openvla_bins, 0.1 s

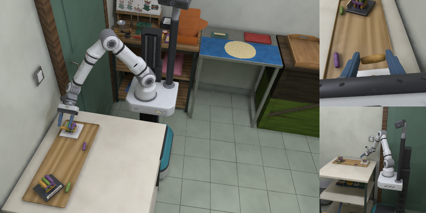R -559 111 1602, -19 97 -16, -98 -17 10, 52. Base. Camera 2180, 5 -71 -71

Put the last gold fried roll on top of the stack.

132 120 136 129 132 131 118 128 128 128
